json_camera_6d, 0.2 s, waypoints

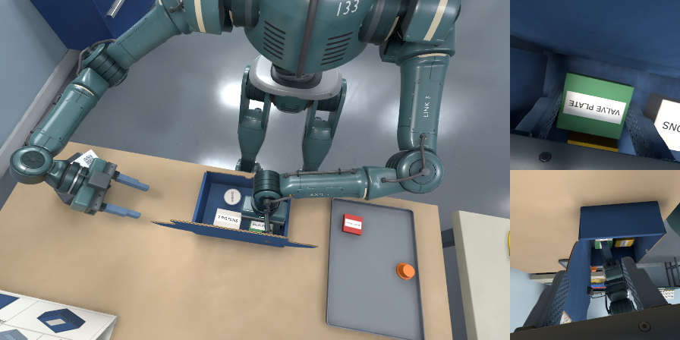R -275 72 608, 75 39 53, 6 -85 53, 60. L 19 160 735, -4 59 81, -99 -16 7, 70. Base. Camera 757, 1 -41 -91
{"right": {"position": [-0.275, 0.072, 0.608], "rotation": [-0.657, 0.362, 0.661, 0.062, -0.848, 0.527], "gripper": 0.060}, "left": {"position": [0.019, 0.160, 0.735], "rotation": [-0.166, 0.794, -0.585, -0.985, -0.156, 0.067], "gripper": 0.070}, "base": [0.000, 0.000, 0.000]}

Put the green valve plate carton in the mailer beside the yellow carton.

{"right": {"position": [-0.275, 0.072, 0.608], "rotation": [-0.661, 0.366, 0.655, 0.056, -0.847, 0.529], "gripper": 0.060}, "left": {"position": [0.019, 0.160, 0.735], "rotation": [-0.166, 0.794, -0.585, -0.985, -0.156, 0.067], "gripper": 0.084}, "base": [0.000, 0.000, 0.000]}
